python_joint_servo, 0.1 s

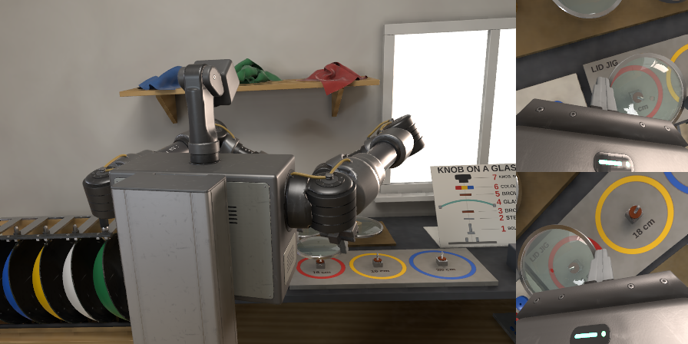R joints 104 27 -124 125 -72 -31 24, 509 -251 893, 45 -15 -88, -29 -96 2, 0. L joints 102 -13 -119 88 -58 -15 -5, 557 -84 894, 46 -11 -88, -27 -96 -2, 0. Torso joints 717. Base. Camera -775 -360 1497, 93 27 -26, 27 -96 -5
right.servo_j([1.813, 0.465, -2.162, 2.184, -1.257, -0.534, 0.411])
right.gripper.move(0.000)
left.servo_j([1.784, -0.227, -2.078, 1.529, -1.006, -0.256, -0.082])
left.gripper.move(0.000)
torso.move(0.717)
base.move(0.000, 0.000, 0.000)

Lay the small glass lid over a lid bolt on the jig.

right.servo_j([1.816, 0.467, -2.156, 2.196, -1.249, -0.543, 0.418])
left.servo_j([1.787, -0.226, -2.068, 1.543, -0.996, -0.261, -0.079])
base.move(-0.004, 0.000, -0.007)
